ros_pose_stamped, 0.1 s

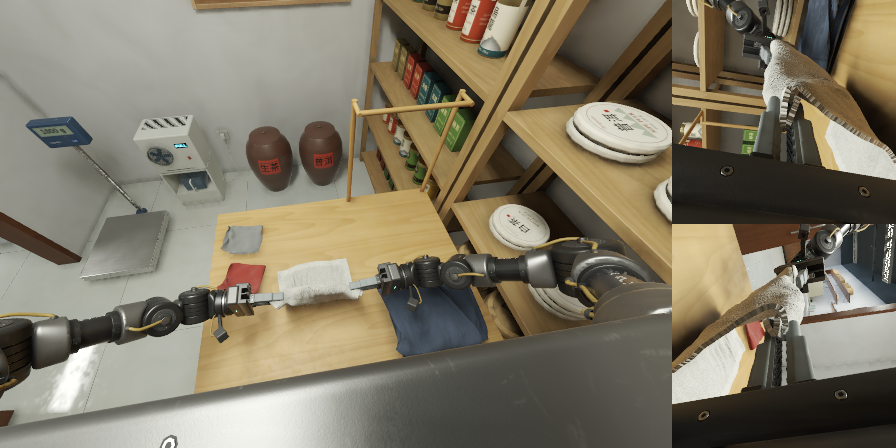R 364 -97 978, -2 99 -10, -2 10 99, 6. L 364 105 977, -2 -100 -10, 2 9 -100, 7. Base. Head -9 54. Camera 122 -11 1624, 58 -9 -81, -15 -99 0
right_pose: {position: {x: 0.3642, y: -0.0973, z: 0.9779}, orientation: {x: -0.015, y: 0.741, z: 0.671, w: 0.000}}
right_gripper: {position: 0.0064}
left_pose: {position: {x: 0.3638, y: 0.1045, z: 0.9773}, orientation: {x: 0.015, y: 0.740, z: -0.673, w: 0.002}}
left_gripper: {position: 0.0070}
base: {forward: 0.0000, left: 0.0000, turn_left: 0.000}
head: {pan: -0.149, tilt: 0.949}

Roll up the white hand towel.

right_pose: {position: {x: 0.3734, y: -0.0976, z: 0.9837}, orientation: {x: 0.056, y: 0.730, z: 0.679, w: -0.058}}
right_gripper: {position: 0.0037}
left_pose: {position: {x: 0.3733, y: 0.1052, z: 0.9838}, orientation: {x: -0.056, y: 0.731, z: -0.678, w: -0.057}}
left_gripper: {position: 0.0047}
head: {pan: -0.151, tilt: 0.949}
